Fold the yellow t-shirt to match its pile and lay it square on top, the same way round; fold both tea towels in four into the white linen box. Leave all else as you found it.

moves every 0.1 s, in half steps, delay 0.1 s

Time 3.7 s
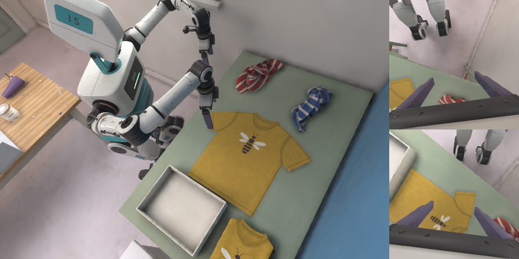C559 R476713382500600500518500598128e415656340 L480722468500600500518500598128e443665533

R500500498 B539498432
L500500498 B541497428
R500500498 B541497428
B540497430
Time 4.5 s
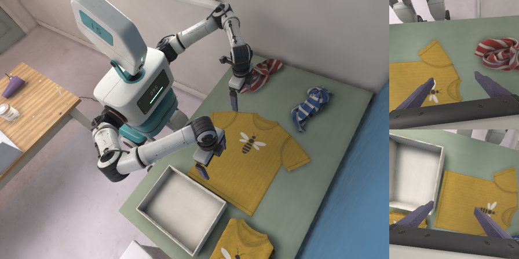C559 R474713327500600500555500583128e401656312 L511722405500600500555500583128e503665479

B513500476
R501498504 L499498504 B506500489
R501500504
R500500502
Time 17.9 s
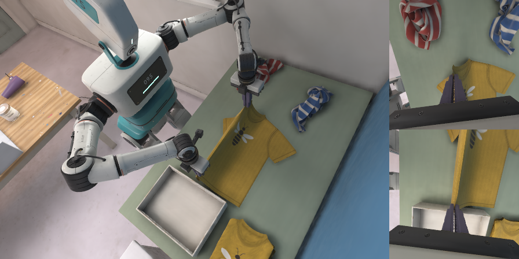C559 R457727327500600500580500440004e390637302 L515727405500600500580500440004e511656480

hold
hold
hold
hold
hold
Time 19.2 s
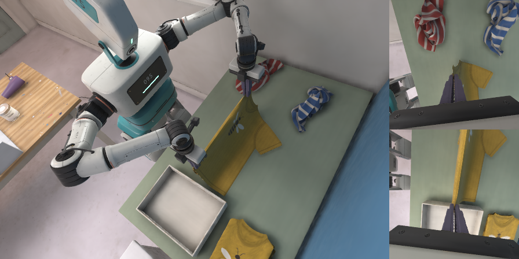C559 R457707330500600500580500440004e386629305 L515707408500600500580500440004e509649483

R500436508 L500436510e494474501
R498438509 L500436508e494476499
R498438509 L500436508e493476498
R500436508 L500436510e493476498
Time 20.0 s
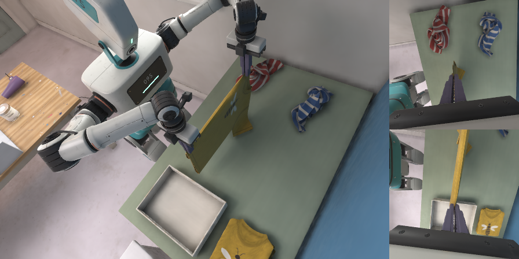C559 R456678334500600500580500440004e385618311 L515678412500600500580500440004e505636483

R498438509 L500438510e476450502
R500440508 L500440508e473448500
R499452506 L502450508e475456500
R501464504 L501464506e481468498
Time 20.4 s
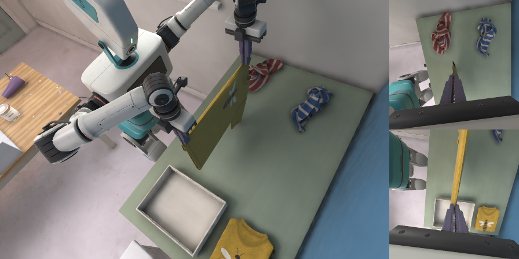C559 R456666336500600500580500440004e385614315 L515666414500600500580500440004e500625483

R500482502 L500482502e489482498
R500496500
hold
hold
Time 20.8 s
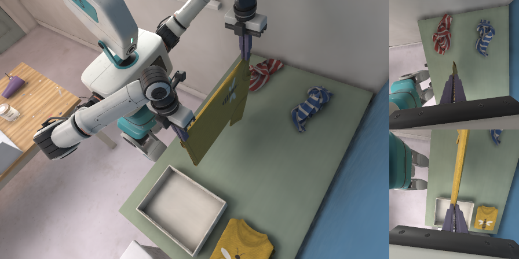C559 R456663336500600500580500440004e386613316 L515663414500600500580500440004e498623483

hold
hold
hold
hold
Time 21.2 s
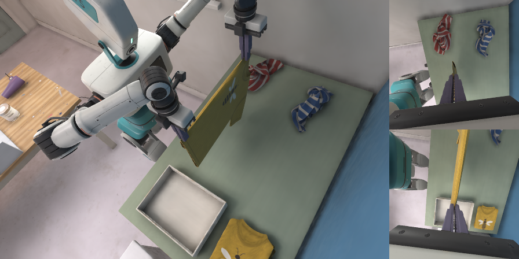C559 R456663336500600500580500440004e386613316 L515663414500600500580500440004e498623483

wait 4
R507506494 L507506496
R514512488 L514512490
R522520482 L523520484
R528526479 L528526479
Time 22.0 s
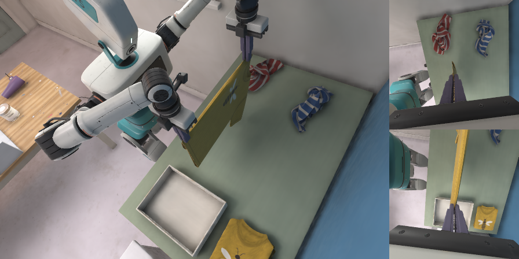C559 R458665334500600500580500440004e388615316 L517665413500600500580500440004e500624481

R530528478 L529528476
R528528479 L530528478500500500500
R528530479 L528530479
R528530479 L528530479
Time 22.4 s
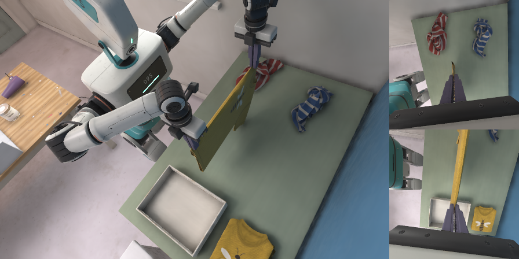C559 R465671329500600500580500440004e393618315 L524672408499600500580501440004e502627476

R528530479 L528530479e504506481
R528530479 L528530479
R528530479 L528530481
R528532479 L528532481
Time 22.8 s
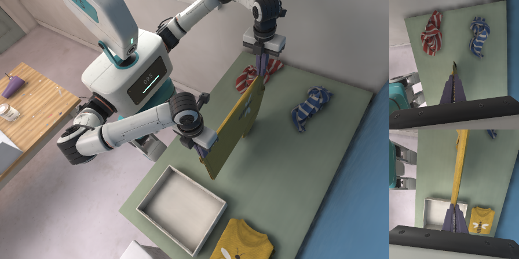C559 R471678325500600500580500440004e398622315 L530678403499600500580501440004e503629471

R528532479 L528532479
R526532479 L526532479
R526532479 L526532481
R526532479 L526532481
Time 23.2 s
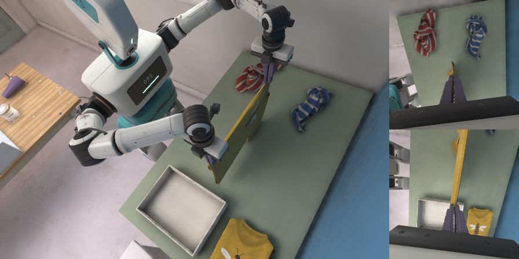C559 R477686320500600500580500440004e403627315 L536686399499600500580501440004e505632465

R526532479e522514507 L526532479
R526532481 L526532479
R524534482 L526532481
R524534480 L526534481e502512475
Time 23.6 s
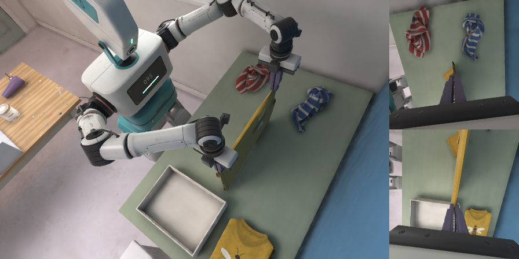C559 R483693316500600500580500440004e409631317 L542693395499600500580501440004e507636459

R524534480 L524534482
R524536482 L524534482
R524536482 L524536482
R524534482 L524536482
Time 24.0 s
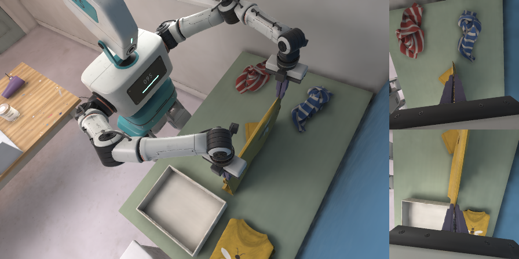C559 R488701312500600500580500440004e414637318 L547701391499600500580501440004e507640452

R519528485 L519528485
R512520489 L514520490
R507510494
L502502500
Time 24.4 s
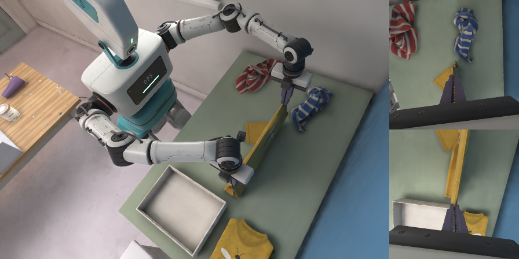C559 R492706309500600500580500440004e418641320 L551707388500600500580501440004e507644448

hold
hold
hold
hold
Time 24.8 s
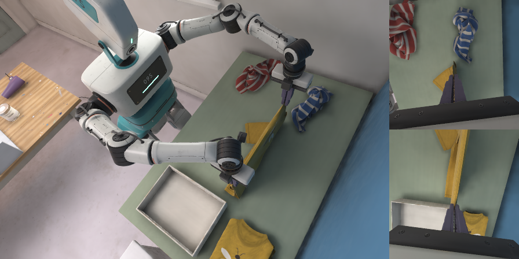C559 R492707309500600500580500440004e418641320 L551707388500600500580500440004e507644448

hold
hold
hold
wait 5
R507508494495500495500 L509508496497500495500
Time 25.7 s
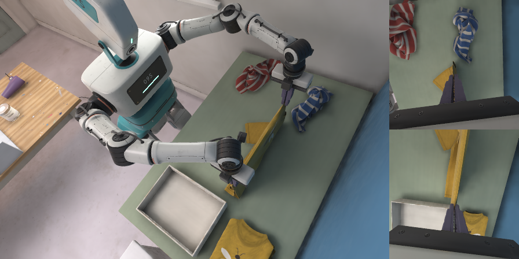C559 R492707309500600500580500440004e418641320 L551706388500600500580500440004e507644448

R516516488489500488500 L516516490491500488500
R517522486485500481500 L518524488485500481500
R516524488482500478500 L516526488482500476500e509494562
R505524497487500480500 L505524497485500481500
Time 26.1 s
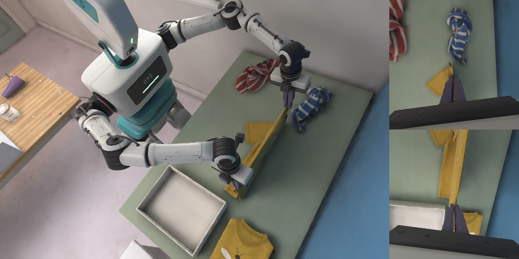C559 R496711306513599489579483441004e412639315 L555711385514599490579483441004e509644457

R492520508490500486500 L491520506489500488500
R479520515494500491500 L481518515492500492500
R474516521494500493500 L472518521494500493500
R472518519494500493500 L472518521494500493500
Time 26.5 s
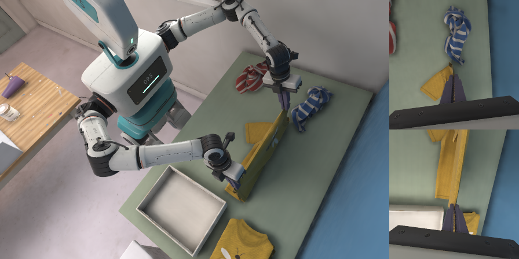C559 R492716309521596483577473442004e405636311 L551716388521596484577473442004e510644469

R474520519496500493500 L476520518494500493500
R478524518496500493500e478488493 L477522516496500493500
R479526515494500493500 L479526515496500493500e497500530
R481526515494498493500 L481528515495500495500
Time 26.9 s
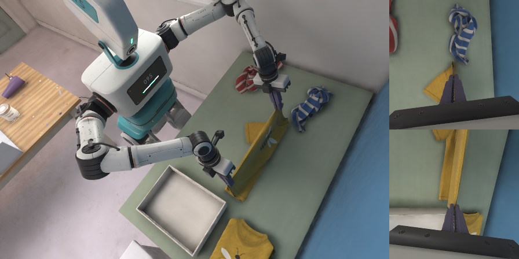C559 R487721313527594479575466444004e400634309 L546721392527594480576467444004e509644477

R482528512497500495500 L483528514495500495500
R482528512497500495500 L483528514494500493500
R483528514494500493500e491510490 L482528512494500493500
R484528512494500493500e490520486 L484530512494500493500
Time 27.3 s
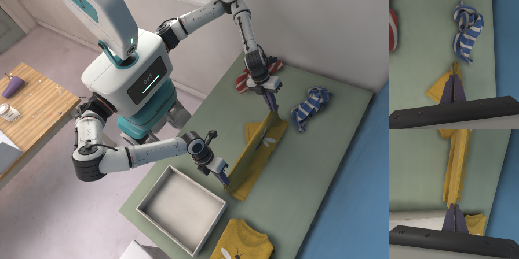C559 R483727316532592476574460445004e397634307 L542727395531592476574461445004e509646483

R484530510494500493500e493520487 L486530512496500493500
R484532512494500493500 L484530512496500493500
R484530512494500493500e498520490 L484530512494500491500
R484530512494500493500e494532485 L484530512494500491500
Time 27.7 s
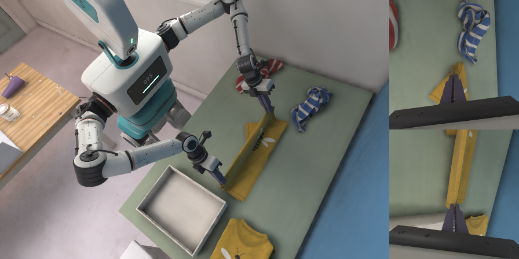C559 R479734319537589472571454447004e397639305 L538734397537589473571454447004e508650487

R482526512494500491500 L483528514494500493500
R480526513494500491500 L481526515494500493500
R480526513494500493500 L481524515494500493500
R479526513494500493500 L479526515494500493500e496534528
